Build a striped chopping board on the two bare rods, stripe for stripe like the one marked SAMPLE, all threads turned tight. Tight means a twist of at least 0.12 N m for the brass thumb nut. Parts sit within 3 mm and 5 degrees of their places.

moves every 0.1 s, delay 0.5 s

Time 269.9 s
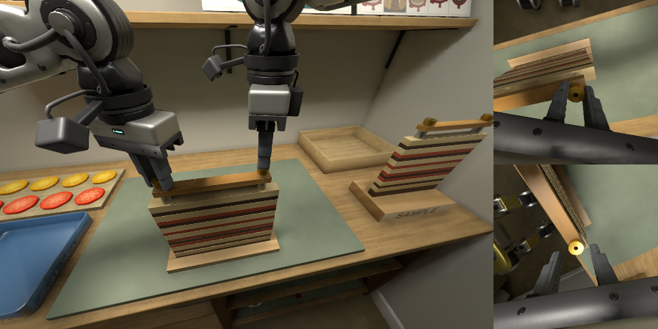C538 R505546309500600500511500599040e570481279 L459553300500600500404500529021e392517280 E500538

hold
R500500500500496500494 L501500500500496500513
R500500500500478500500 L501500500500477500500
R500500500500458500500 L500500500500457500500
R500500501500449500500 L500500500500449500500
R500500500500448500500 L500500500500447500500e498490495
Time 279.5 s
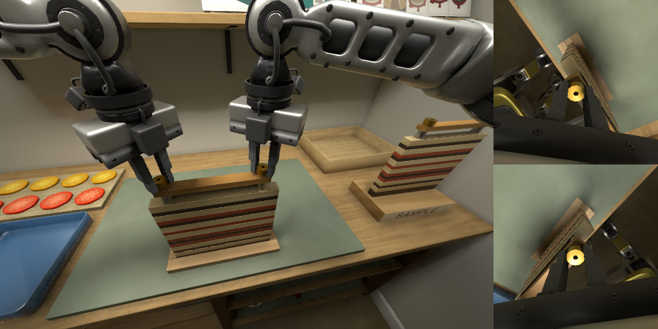C538 R505552309500600500579500439023e575508295 L459553300500600500571500570021e393498271 E500538

R501500499500552500500 L501500501500552500500e500507504
R501500499499552500500 L502500501500553500500
R501500499499553500500 L502500501500553500500
R501500499500553500500e498485492 L502500501500553500500
R501500498500552500500 L502500501500553500500
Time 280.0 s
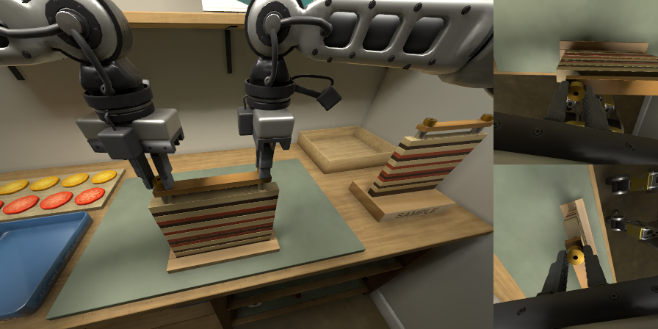C538 R505552309500600500501500400023e575503293 L459553300500600500599500488021e392502273 E500538

R501500498499552500500 L502500500500553499500e501506504
R500500499499553500500 L502500501500553499500
R500500499500553500500 L502500501500553500500
R500500499500552500500 L503500500500553500500
R500500499500552500500e494484489 L503500500500553499500e501507504
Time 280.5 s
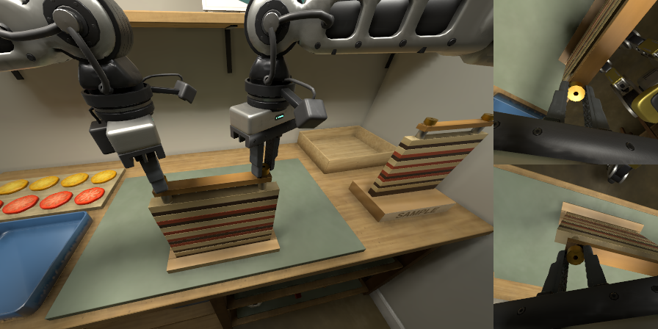C538 R505552309500600501417500445023e575496289 L458553300499600500544500410021e391507276 E500538

R500500499500553500500 L502500500499553499500
R499500499500553500500 L502500500500553500500
R499500500500553500500 L502500500500553500500e501507504
R499500500500553500500 L502500500499553500500
R499500500500549500500 L502500499499549500500
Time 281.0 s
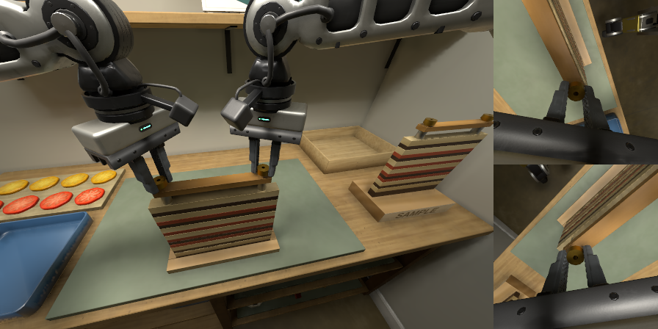C538 R505552309500600500408500540023e573489285 L458553300499600500448500414021e391512278 E500538

R499500500500530500500 L501500499500530499500
R499500500500510500500 L501500499500511499500
hold
R499500500500500500500
hold
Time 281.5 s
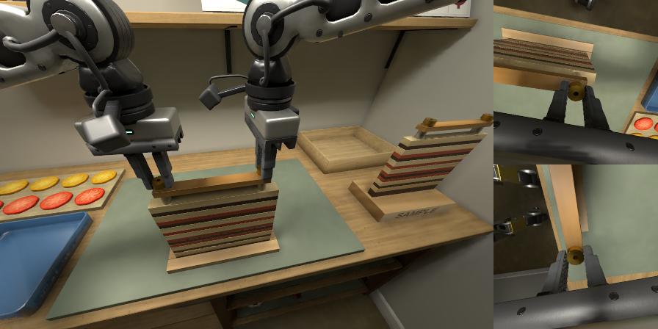C538 R505553309500600500484500599023e569481279 L458553300500600500400500497021e392516280 E500538

hold
R499500500500477500511 L501500499499478500513e500494498
R499500500500455500500 L501500499499455500500
R499500500500447500500 L501500500500447499500
R500500501500446500500e508513511 L500499500500447499500e498491495
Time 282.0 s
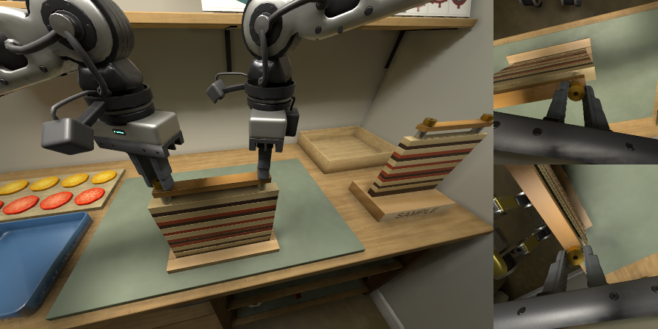C538 R505553309500600500512500599023e567479277 L458553300500600501403500524021e392518281 E500538

R500500501500447500500 L499500500500448500500
R500500500500447500500 L500500500500448500500
R500500500500447500500 L500500500500447500500
R500500500500448500500 L500500500500447500500e500490495
R500500500500448500500 L500500500500447500500
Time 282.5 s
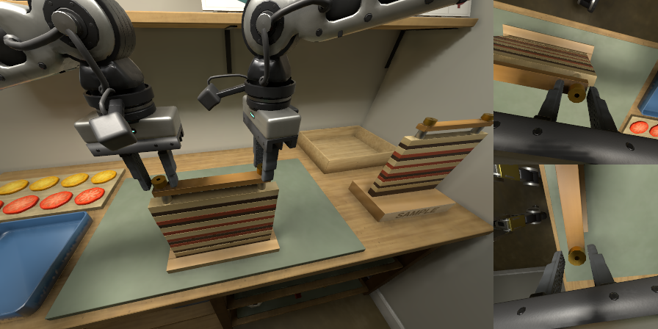C538 R505552309500600500460500592034e570483281 L459553300500600500404500472034e392515280 E500538

R500500500500447500500 L500499500500447500500
R500500500500447500500e502510506 L500500500500448500500
R500500500500448500500 L500500500500448500500
R500500500500448500500 L500500499500447500500e500489494
R500500500500447500500 L500500500500447500500
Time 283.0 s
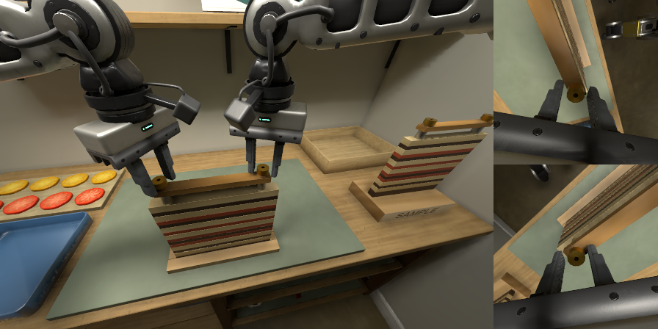C538 R505552309500600500401500516034e573491286 L459553300500600500471500404034e391510277 E500538

R500500500500447500500 L500500500500447500500
R500500500500447500500 L500500500500447500500
R500500500500447500500e501510505 L500500500500448500500e502489495
R500500500500448500500 L501500500500448500500
R500500500500448500500 L500500500500447500500
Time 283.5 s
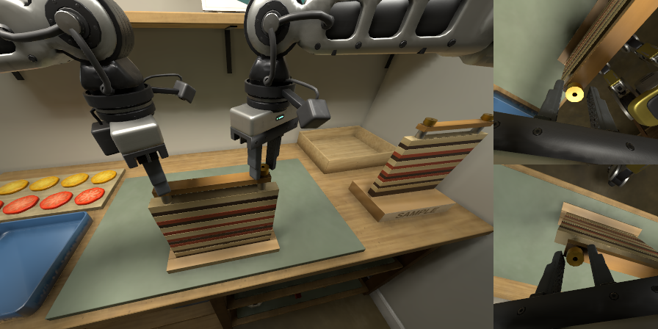C538 R505552309500600500433500426034e575498290 L459553300500600500565500424034e391506275 E500538

R500501500500447500500 L500500500500447500500
R500501500500447500500e499509503 L500500500500448500500e503489494
R500500500500447500500 L500500500500448500500
R500500500500447500500 L500499500500447500500
R500500500500448500500 L500500500500447500500
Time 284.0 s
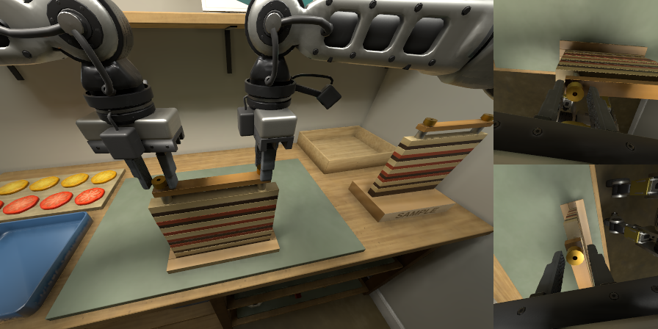C538 R505552309500600500526500404034e575505294 L459553300500600500599500513034e392501273 E500538

R500500500500448500500 L500500500500447500500e505487493
R500500500500454500466e499501501 L500500500500455500466
R500500500500491500500 L500500500500492500500
R500500500500531500500 L500500500500531500500
R500500500500550500500e502488495 L500500500500549500500
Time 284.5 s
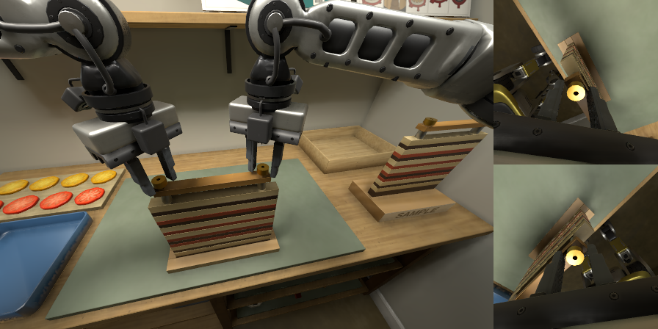C538 R505552309500600500596500470034e575511296 L459553300500600500542500591034e393495269 E500538

R500500500500553500500 L500500500500553500500
R500500500500553500500 L500500500500553500500
R500500500500553500500 L500500501500553500500e498509505
R501500499500553500500 L500500501500553500500
R501500499500553500500e500487494 L500500500500552500500
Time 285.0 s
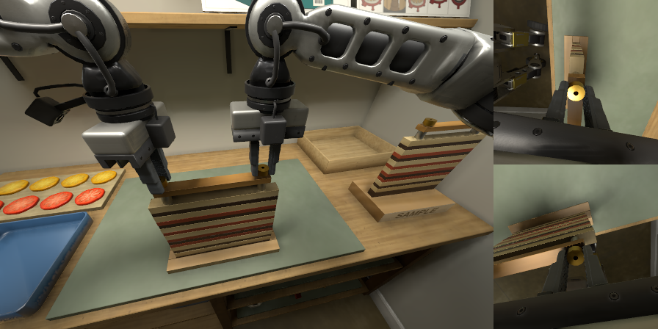C538 R505553309500600500600500505022e575512296 L459553300500600500509500600022e394493268 E500538

R501500499500552500500 L500500501500552500500
R501500499500552500500 L501500501501553500500
R501500499499553500500 L501500501501553500500e499508505
R501499499499553500500 L501500501500553500500
R501499499500553500500 L502500501500553500500
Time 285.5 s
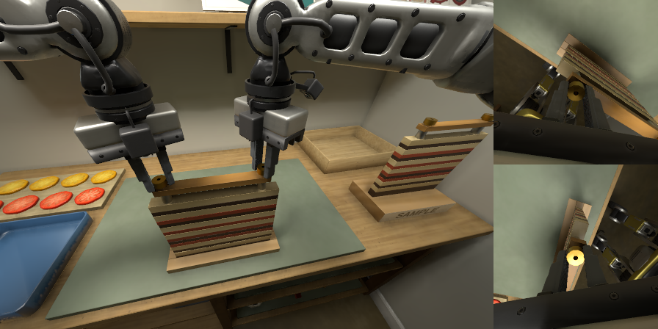C538 R505552309500600500549500413022e575504293 L459553300500600499593500537022e392500272 E500538

R500499499500552500500e496485492 L502500501500553500500e500507504
R500499499499552500500 L502500501501553499500
R500499499499553500500 L502500501500553499500
R500499500500553500500 L501500500500552500500e500507504
R500499499500553500500 L501500500500552499500
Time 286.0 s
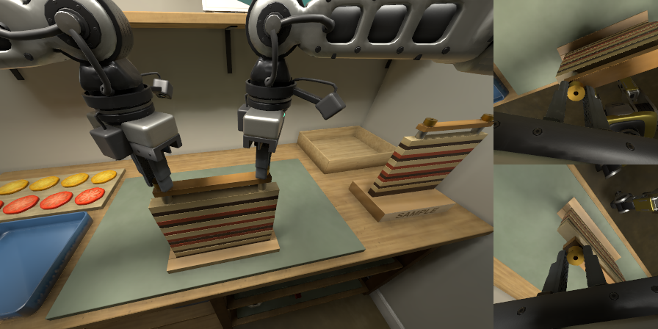C538 R505553309499600500463500407022e575499291 L458553300500600499587500451022e392504274 E500538

R500499499500553500500e494484490 L501500500500553499500
R500499499500552500500 L501500500500553500500
R500499499500552500500 L501500500500553500500e501507504
R500499499499553500500 L501500500500553500500
R500499499500553500500 L501500500500553500500
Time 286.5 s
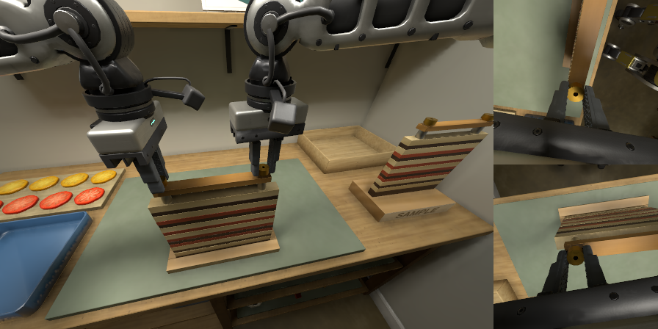C538 R505552309500600500402500481022e574492286 L458553300499600500506500400021e391509277 E500538

R500499499500552500500 L501500500500553500500e500507503
R500499499500552500500 L501500500500553500500
R500499500500549500500e487484486 L501500500499549500500
R500499500499531500500 L501500500499531500500
R500499500500511500500
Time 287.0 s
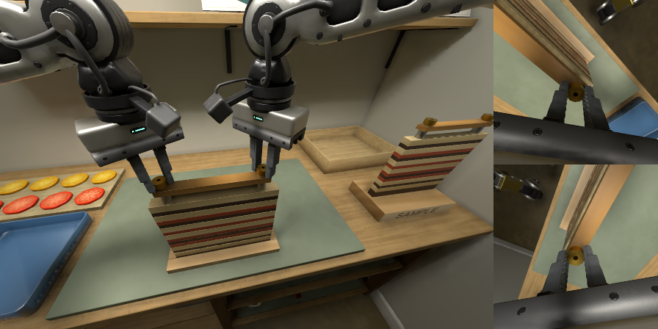C538 R505553309500600500431500572022e570484281 L458553300500600500419500441021e391513279 E500538

hold
L501499500500500500500
hold
hold
hold
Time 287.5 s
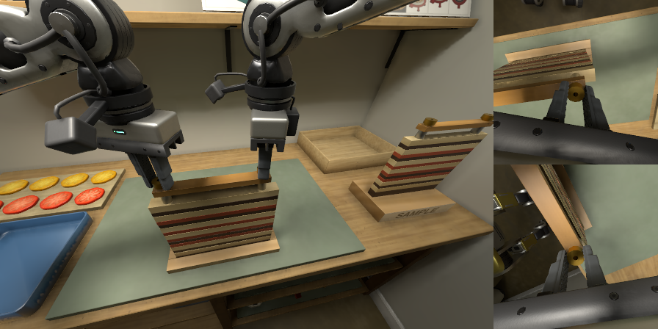C538 R505553309500600500511500599022e565476275 L458553300500600500403500524021e392517280 E500538

R500499499500478500512 L501499500500477500513
R500499499500455500500 L501499500500455500500e499490496
R500499500500447500500 L501499500500447500500
R501501500500448500500 L501500500500447500500
R501501500500448500500 L501500500500447500500
R500500500500447500500 L501500500500447500500
R500500500500447500500 L500500499500447500500e499490495
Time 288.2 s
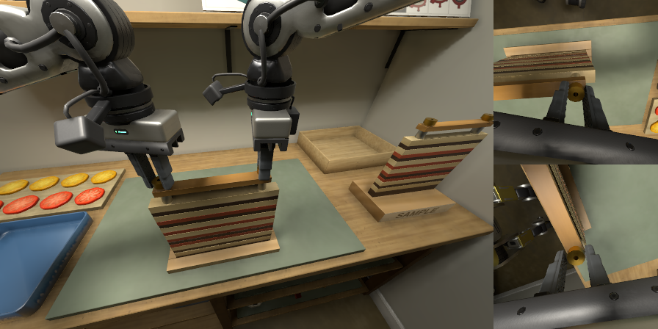C538 R505552309500600500488500599034e566477276 L458553300500600500400500502021e392517280 E500538

R500500500500448500500 L499500500500448500500
R500500500500448500500e504512508 L500499500500448500500
R500500501500447500500 L500500500500447500500
R500500500500447500500 L500500500500447500500
R500500500500447500500 L500500500500447500500e499490494
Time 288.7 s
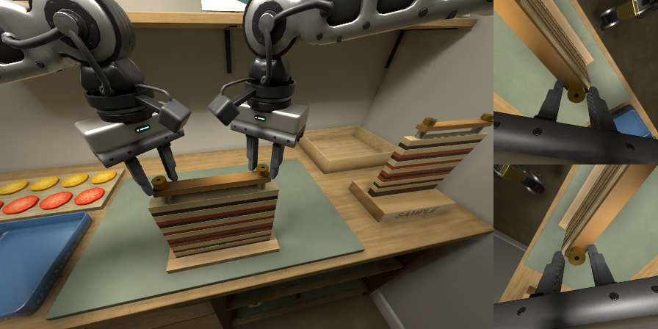C538 R505552309500600500410500544034e572486283 L459553300500600500444500417034e391513279 E500538

R500500500500447500500 L500500500500447500500
R500500500500448500500e502511506 L500500500500448500500
R500500500500448500500 L500500500500448500500
R500501500500447500500 L500500500500447500500
R500501500500447500500 L500500500500447500500e501489494
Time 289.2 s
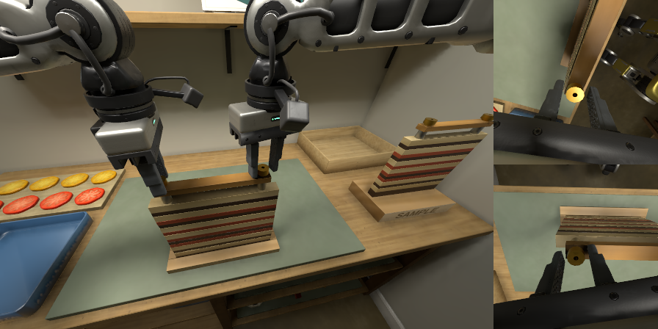C538 R505552309500600500414500448034e574494288 L459553300500600500540500408034e391508276 E500538

R500500500500448500500 L500499500500447500500
R500500499500448500500e500509504 L500499499500448500500
R500500500500447500500 L500500500500448500500
R500500500500447500500 L500500500500447500500
R500500500500447500500 L500500500500447500500e504488494
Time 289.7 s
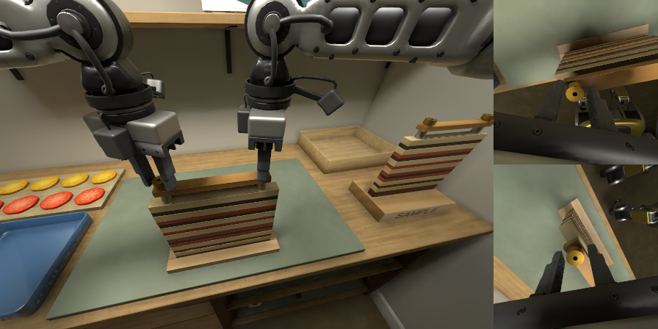C538 R505552309500600500497500400034e575501292 L459553300500600499599500484034e391503274 E500538

R499500500500447500500 L500500500500447500500
R500500500500448500500e498507503 L500500500500447500500
R500500500500448500500 L500500500500448500500
R500500500500454500466 L500500500500455500466
R500500500500491500500 L500500500500492500500
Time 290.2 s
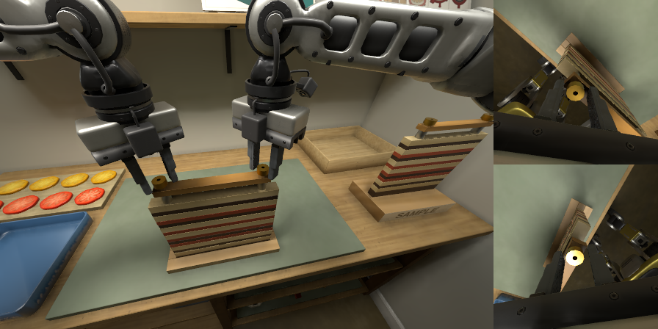C538 R505552309500600500582500443034e575507294 L459553300501600500567500574034e392498271 E500538

R500500500500531500500 L500500500499531500500e499505504
R500500500500550500500 L500500500500549500500
R500500500500553500500 L500500500500553500500
R500500500500553500500e501487495 L500500500500553500500
R500500500499553500500 L500500500500553500500
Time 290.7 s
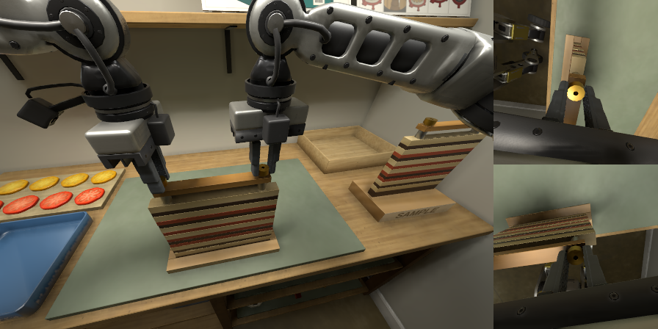C538 R505552309500600500596500527022e575512296 L459553300500600500487500599023e394492268 E500538

R500500499500553500500 L501500500500553500500
R500500499500553500500 L501500500500552500500e499507504
R500500499500552500500 L501500501500552500500
R500500500500552500500e499487494 L501500501500553500500
R500500500499553500500 L501500501500553500500
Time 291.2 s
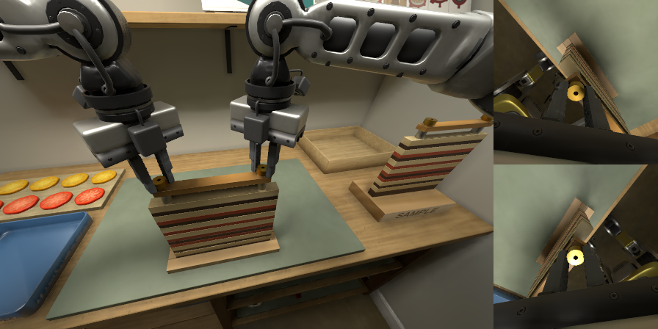C538 R505553309500600500579500439021e575508295 L459553300500600500571500570023e392497270 E500538

R500500499499553500500 L501500501500553500500
R500500499500553500500 L502500501500553500500e499507504
R500500499500553500500 L502500500500553499500
R500500499500552500500e498485492 L502500500500553499500
R500500499500552500500 L502500501500553499500
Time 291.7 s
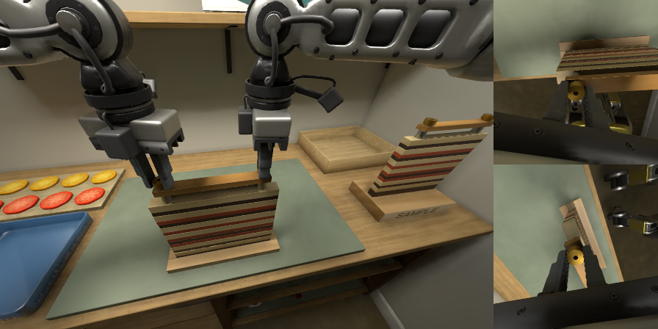C538 R505552309500600500492500400021e575502292 L458553300500600499598500479023e392502273 E500538

R500500499499553500500 L502500501500553499500
R500500500499553500500 L502500500500553499500e500507503
R500500499500553500500 L502500500500552499500
R500500499500553500500e495484489 L502500500500552499500
R500500500500552500500 L502500500500553500500
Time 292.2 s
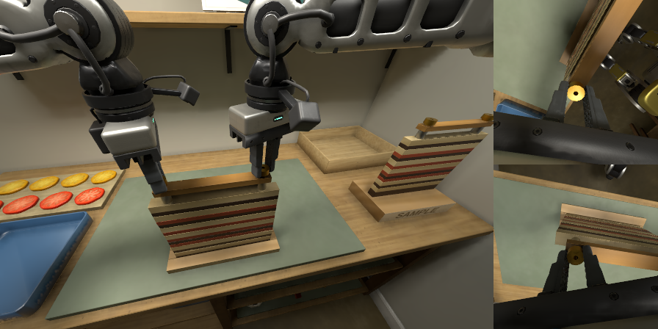C538 R505552309500600501412500453021e574495288 L458553300499600500535500406023e391507276 E500538

R500500500500552500500 L502500500500553500500
R500500500500553500500 L502500500499553500500e500505503
R500499500500553500500 L502500500499553500500
R500499500500553500500 L502500499499553500500
R500499500500549500500 L501500499500550500500
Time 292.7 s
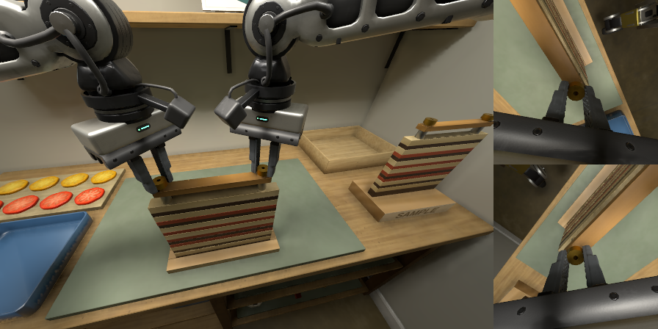C538 R505552309500600500413500549021e572487284 L458553300500600501440500420023e391512278 E500538

R500499500500530500500 L501500499500531500500
R500499500500511500500 L501499499500511500500
hold
hold
R500499500500480500513 L501500500500479499511
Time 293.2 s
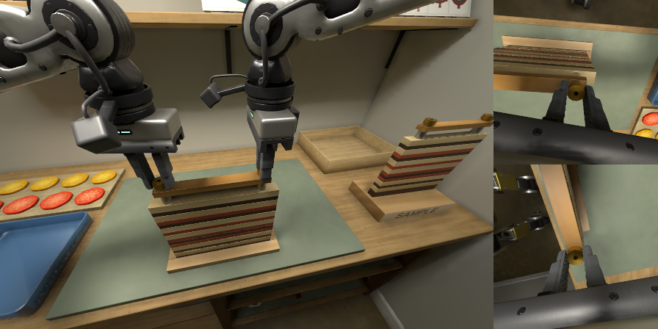C538 R505553309500600500493500600021e568480278 L458553300500600500400500506023e392516280 E500538

R500499500500459500500 L501500500500458499500e499491496
R501501500500451500500 L500500500499450500500
R500501500500451500500e507512510 L500499500499450500500
R500500500500451500500 L500500500500451500500
R500500500500451500500 L500500500501451500500
